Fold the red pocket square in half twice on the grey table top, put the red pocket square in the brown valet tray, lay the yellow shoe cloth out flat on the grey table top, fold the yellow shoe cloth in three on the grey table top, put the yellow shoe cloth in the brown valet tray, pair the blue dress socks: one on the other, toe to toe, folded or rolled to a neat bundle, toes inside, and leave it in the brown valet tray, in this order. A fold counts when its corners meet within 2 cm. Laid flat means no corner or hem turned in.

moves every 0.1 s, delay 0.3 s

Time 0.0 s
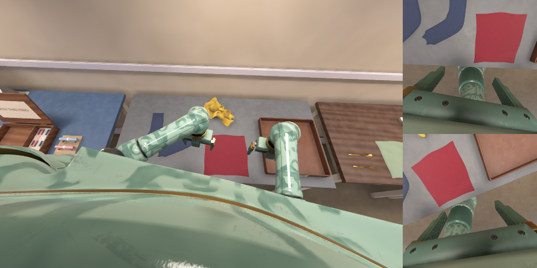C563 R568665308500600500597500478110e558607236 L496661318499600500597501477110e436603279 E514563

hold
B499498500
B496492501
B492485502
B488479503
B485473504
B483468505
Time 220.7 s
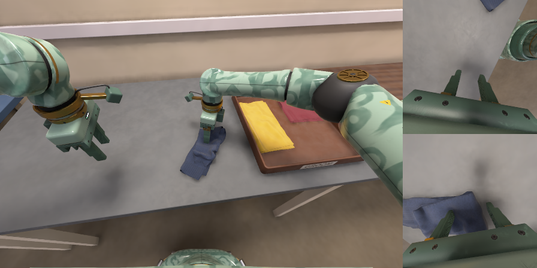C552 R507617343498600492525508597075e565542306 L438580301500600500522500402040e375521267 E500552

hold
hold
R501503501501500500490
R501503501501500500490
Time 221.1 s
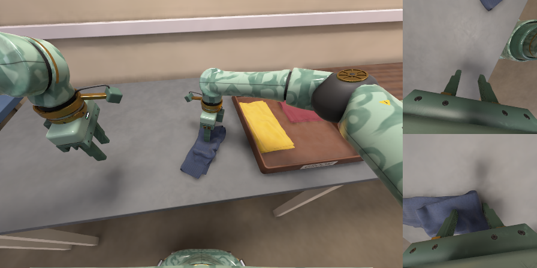C552 R507617342498600492524509597057e564542306 L438580301500600500522500402040e375521267 E500552

R501504501501501499497
hold
R501504501501500500490
R501503501501500500490
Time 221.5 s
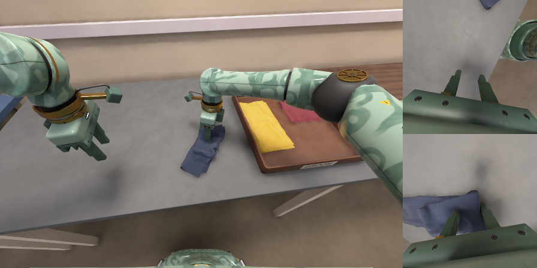C552 R507617342497600491524509597045e564542306 L438580301500600500522500402040e375521267 E500552

R502503501501500499490
R502503501501500499490
R502504501501500500490
hold
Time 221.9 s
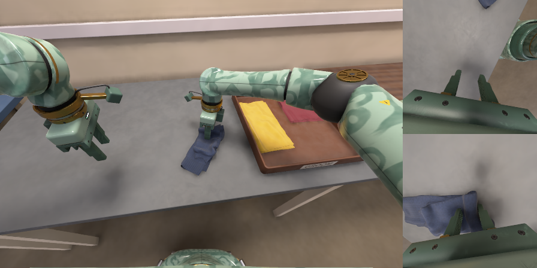C552 R507617342497600491525509596026e564542306 L438580301500600500522500402040e375521267 E500552

R501504501501500499497
hold
R502504500501500499492
R502504500501500500492
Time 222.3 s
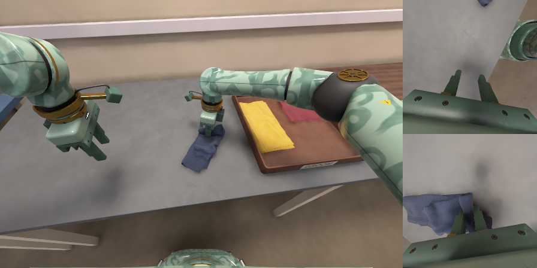C552 R507617343497600492525509596016e565542306 L438580301500600500522500402040e375521267 E500552

R501503500501500500495
R501504500500500500495
R501504500500500500495
R501504500
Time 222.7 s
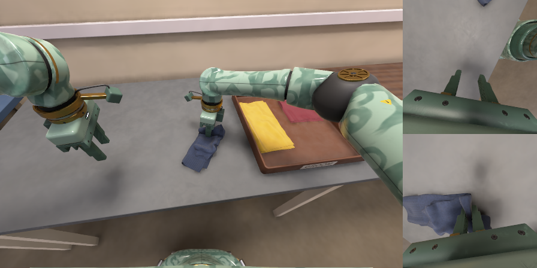C552 R507617342498600492525508596010e565541306 L438580301500600500522500402040e375521267 E500552

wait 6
R501490498502499499500
R500477496503499499500e506479501
R499468494504500499500
R499466493504500499500
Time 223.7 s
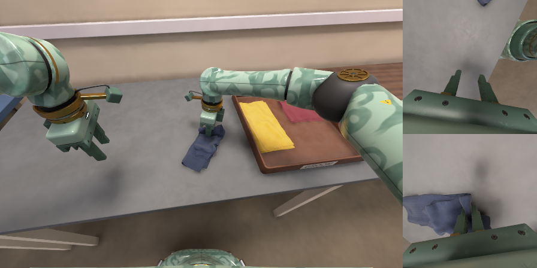C552 R507617343497600492525509596010e565541306 L438580301500600500522500402040e375521267 E500552

R499466494503500499500
R499469496503500499500
R499480497
hold
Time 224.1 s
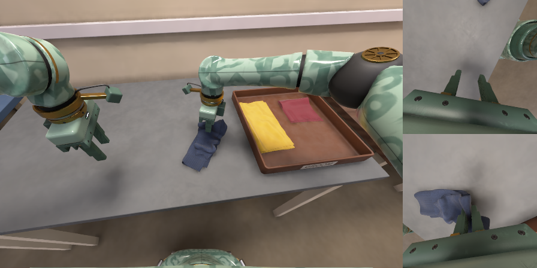C552 R507605340499600497525503597009e568532306 L438580301500600500522500402040e375521267 E500552

hold
hold
hold
hold
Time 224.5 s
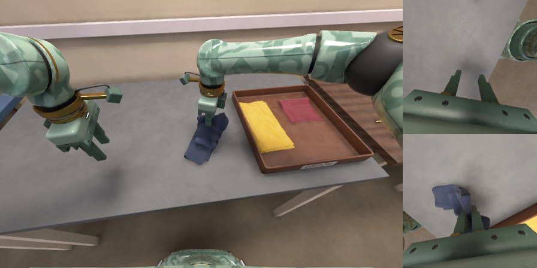C552 R507596339499600500525500597009e569526305 L438580301500600500522500402040e375521267 E500552

hold
R499478494501499499500
R498456489501498499500
R497446487500497500500
R497447486499497500500
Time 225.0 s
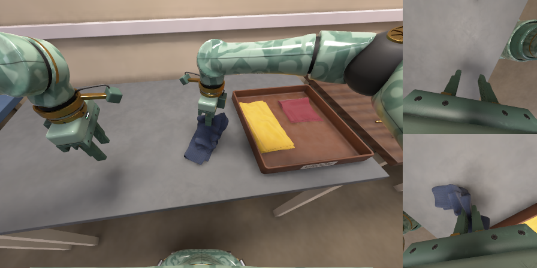C552 R507596339500600500525500597009e569526305 L438580301500600500522500402040e375520267 E500552

R497448487500497500500
R499448487500497500500
R509451487500496499500
R522457488500495499500
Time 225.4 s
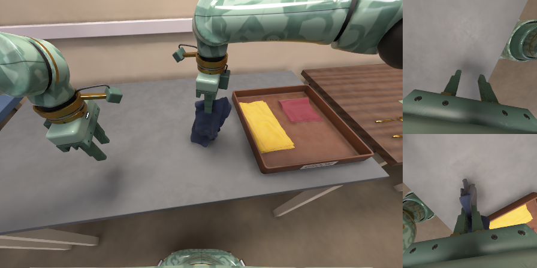C552 R505574334500600500522500598009e571514303 L438580301500600500522500402040e375521267 E500552

R537471492500494500500
R548485495499494500500
R553495497499494500500
R554499499500494499500
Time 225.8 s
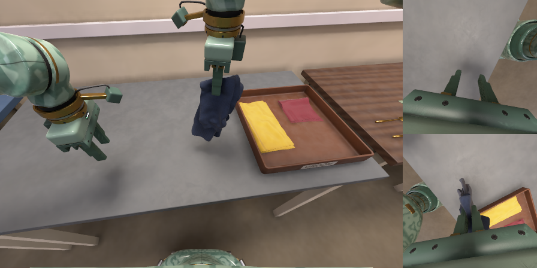C552 R511555329500600501516499599009e575502298 L438580301500600500522500402040e375521267 E500552

R554501499500494499500
R554501499500494499500
R554502499500494499500
R555502498500494499500
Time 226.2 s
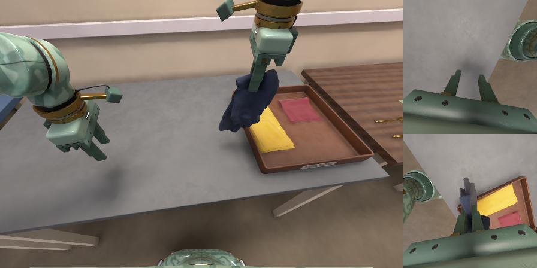C552 R533553328499600501508499600009e594503292 L438580301500600500522500402040e375521267 E500552

R555501498500494499500
R554501499500494499500
R554501499499494499500
R554501499500494500500
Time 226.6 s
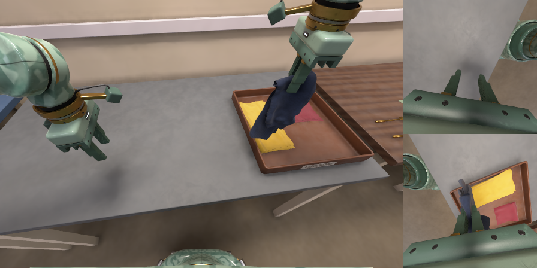C552 R556554328500600501500499600009e610508283 L438580301500600500522500402040e375521267 E500552

R554501499500494500500
R554501498500494499500
R554501498500494499500
R554501499500494499500
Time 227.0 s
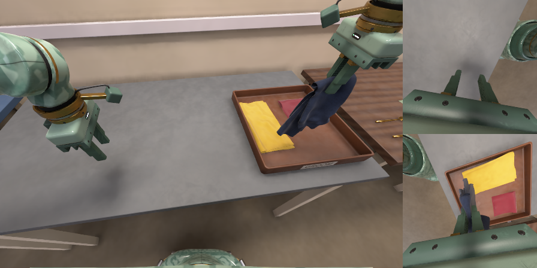C552 R579554328499600500492500600009e622514273 L438580301500600500522500402040e375521267 E500552

R554501499500494499500
R550501499500495499500
R532501499500496499500
hold
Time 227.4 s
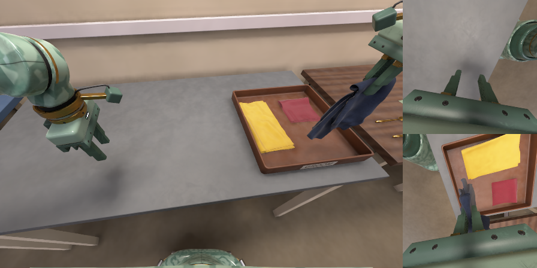C552 R602555328499600500484500599009e629519264 L438580301500600500522500402040e375521267 E500552

hold
hold
hold
hold
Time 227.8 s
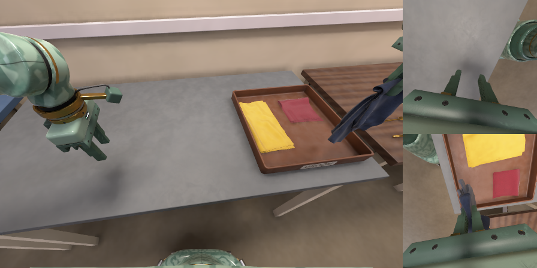C552 R613555328500600500480500598009e631521261 L438580301500600500522500402040e375521267 E500552

R500499499
hold
hold
hold
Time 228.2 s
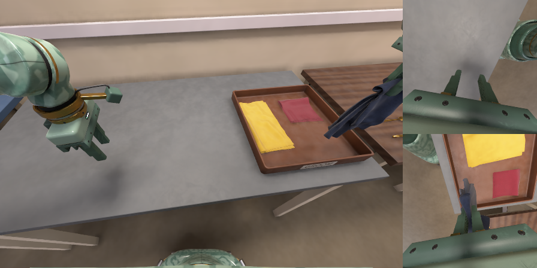C552 R613555328500600500480500598009e631521261 L438580301500600500522500402040e375521267 E500552

hold
hold
hold
hold
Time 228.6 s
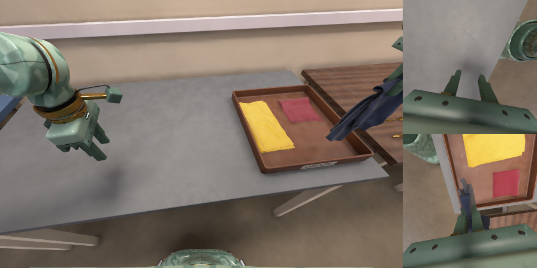C552 R613555328500600500480500598009e631521261 L438580301500600500522500402040e375521267 E500552

hold
hold
hold
hold
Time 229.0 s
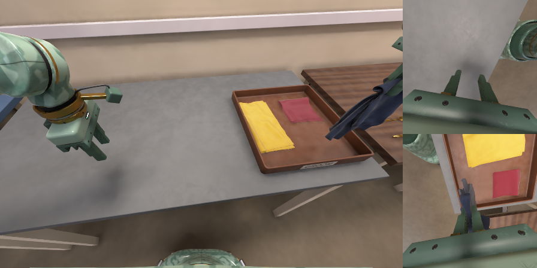C552 R613555328500600500480500598009e631521261 L438580301500600500522500402040e375521267 E500552

hold
hold
hold
hold
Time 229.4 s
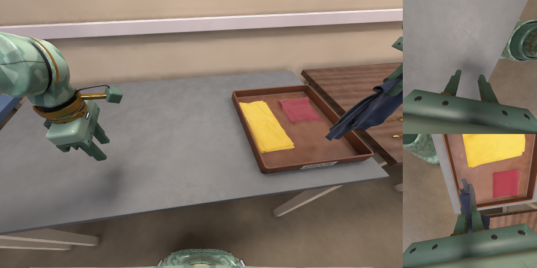C552 R613555328500600500480500598009e631521261 L438580301500600500522500402040e375521267 E500552

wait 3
E497500
E479500
E449500
E416500
E394500
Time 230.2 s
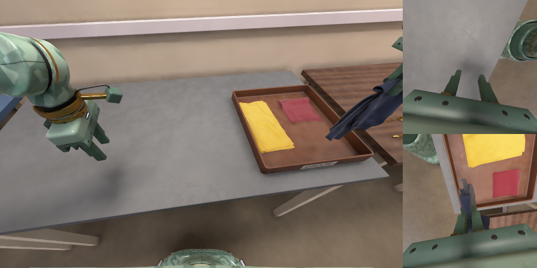C552 R613555328500600500480500598009e631521261 L438580300500600500522500402040e375521267 E500552

E390500
E406500
E438500
hold
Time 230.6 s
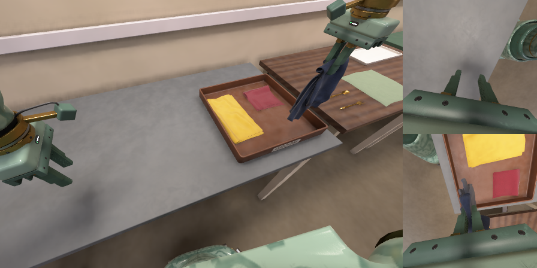C552 R580555356500600500453500588009e617521297 L421580280500600500549500413040e369521229 E483552

hold
hold
hold
hold
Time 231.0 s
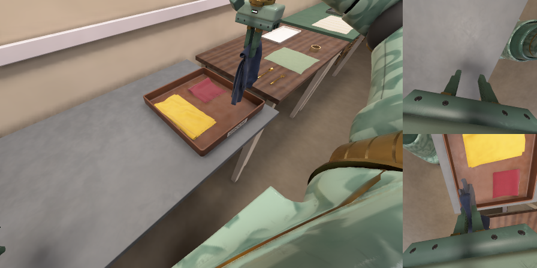C552 R536555374500600500427500568009e589521330 L409580251500600500574500433040e376521187 E465552

hold
R506520497
R510540496
R503543503e507513498
R491534512
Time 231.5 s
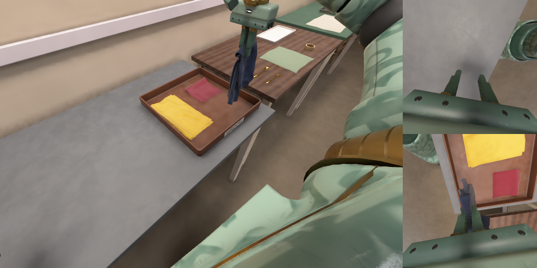C552 R534556375500600500426500567009e588521332 L409580250500600500575500434040e377521186 E464552

R483528518
R481525520
R481524520
R481524519
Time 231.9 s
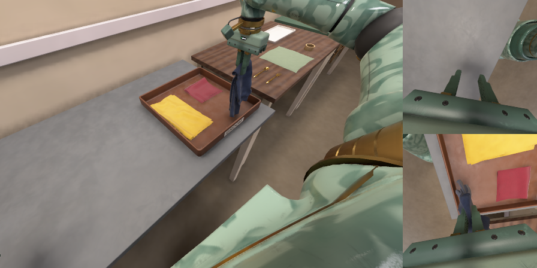C552 R533573377501600500426501567009e590526331 L409580250500600500575500434040e377521186 E464552

R481524518
R482524518
R482524518
R483523517500500501500
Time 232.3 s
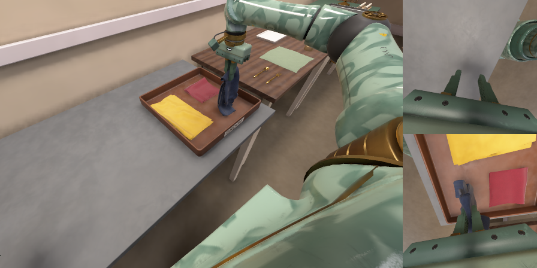C552 R525584386501600500426501567009e580529336 L409580250500600500575500434040e377521186 E464552

R489514511
R496504504
R500499500501499500500
hold
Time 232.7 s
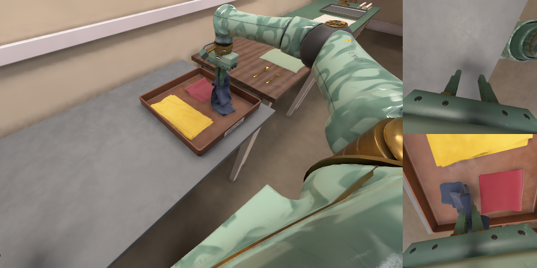C552 R518594393500600499426501568009e568534340 L409580250500600500575500434040e377520186 E464552

hold
hold
hold
hold
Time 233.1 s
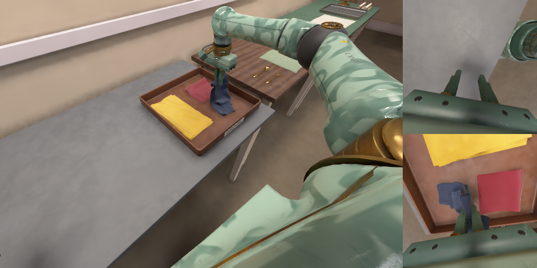C552 R518595394500600500426500567009e567535340 L409580250500600500575500434040e377521186 E464552

hold
R505503490505500505500
R510508480510500510500
R513510475512499512500
R511512476512499512500
R509514479511500511500
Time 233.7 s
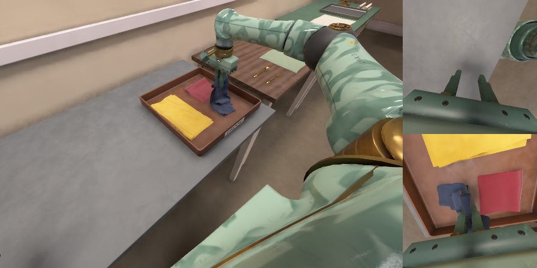C552 R519596391496600505426494567009e571535339 L409580250500600500575500434040e377520185 E464552

R509515481510500510500
R508516484510499510500
R506517486509499509500
R504518490507500507500
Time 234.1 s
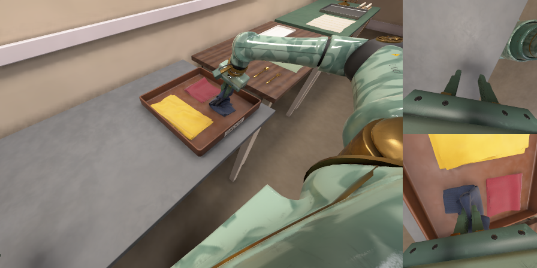C552 R523602382480596522429470564009e592538330 L409580250500600500575500434040e377521186 E464552

R503518493505501505510
R503511496503500503506
R503503497501500501521
R503499497
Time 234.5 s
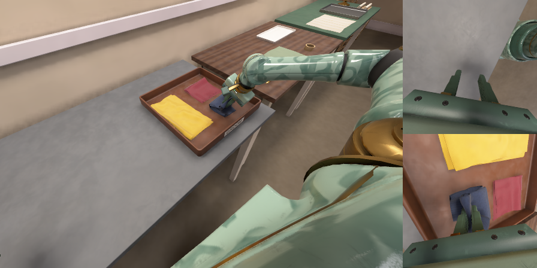C552 R526609377469589532433455560009e602539323 L409580250500600500575500434040e377521186 E464552

R503499497499500499500
R505499495493500494500
R507499493486500487500
R507499491483500484500
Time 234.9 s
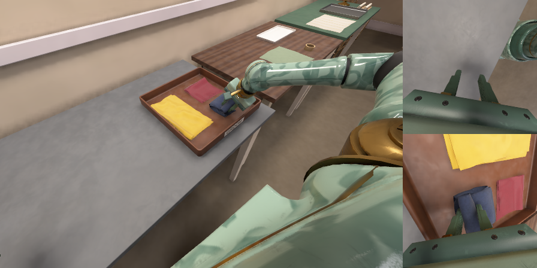C552 R527611375468588534434453559030e604539322 L409580250500600500575500434040e377521186 E464552

R507494491484500485500e480497516
R505476494490499490500e489491509
R505457499495499495500
R513452504496500496500
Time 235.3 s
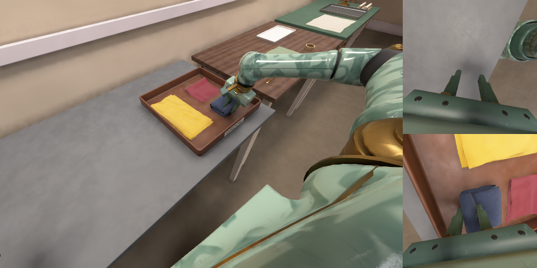C552 R530611372484597516428478566030e599539325 L409580250500600500575500434040e377520186 E464552

R524456508495500495500
R532461512493500494500
R534465512493500494500
R522478508495500496500
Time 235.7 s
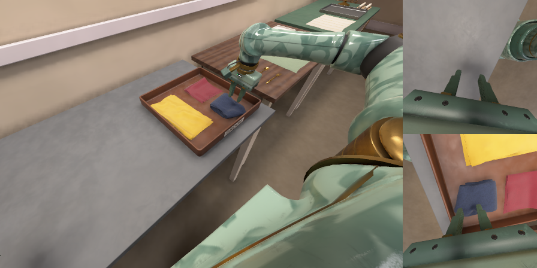C552 R534594373493599508426489567030e597535327 L409580250500600500575500434040e377521186 E464552

R508491503
hold
R501499499500500499500
R501500499
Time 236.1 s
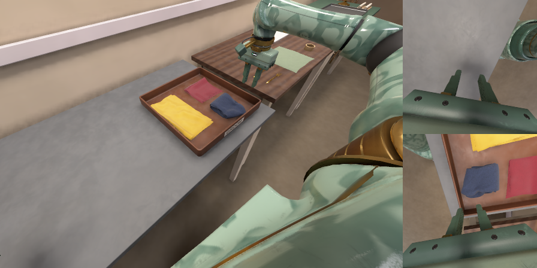C552 R545583377499600500426499567030e598532327 L409580250500600500575500434040e377521186 E464552

R502499497500500500517
R509494483
R518488467500500500533
R523485459
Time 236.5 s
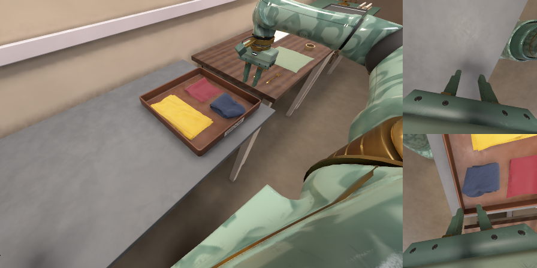C552 R545583377500600500426500567030e597532327 L409580250500600500575500434040e377521186 E464552

R524486457500500500517
R523487458
R522487461
R514492475
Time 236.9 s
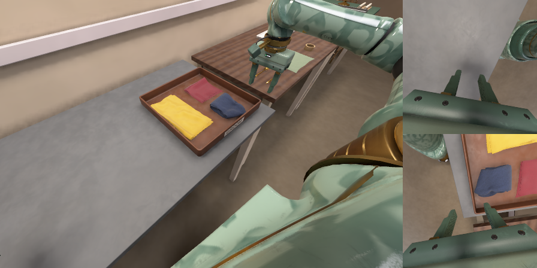C552 R552578363499600500426499567077e606533319 L409580250500600500575500434040e377521186 E464552

R505497491
R500500499499500499500
R500500500
hold
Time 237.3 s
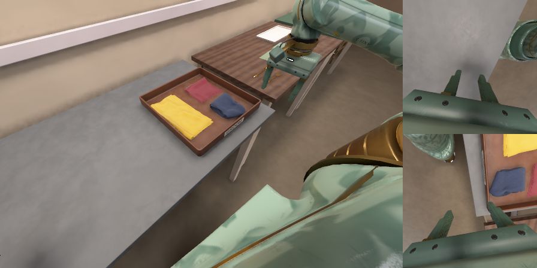C552 R560574351499600501426499567080e616534307 L409580250500600500575500434040e377521186 E464552

hold
hold
hold
hold
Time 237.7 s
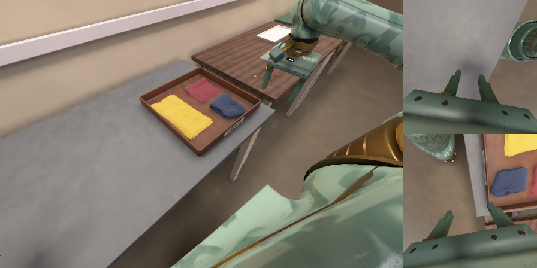C552 R560574350500600500426500567080e616534307 L409580250500600500575500434040e377521186 E464552

hold
hold
hold
hold
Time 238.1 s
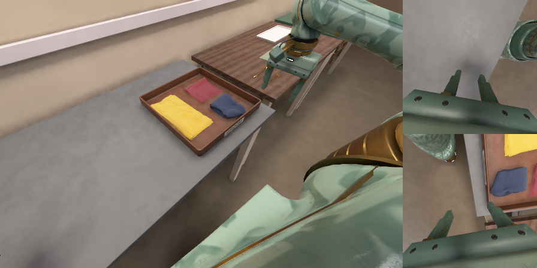C552 R560574350500600500426500567080e616534307 L409580250500600500575500434040e377521186 E464552

hold
hold
hold
hold
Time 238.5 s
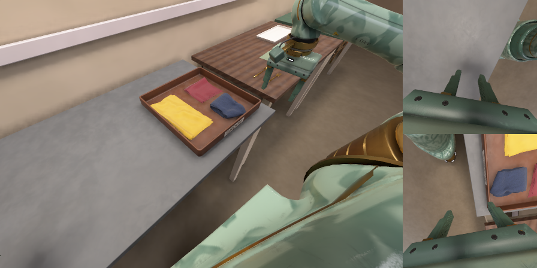C552 R560574350500600500426500567080e616533307 L409580250500600500575500434040e377520186 E464552

done
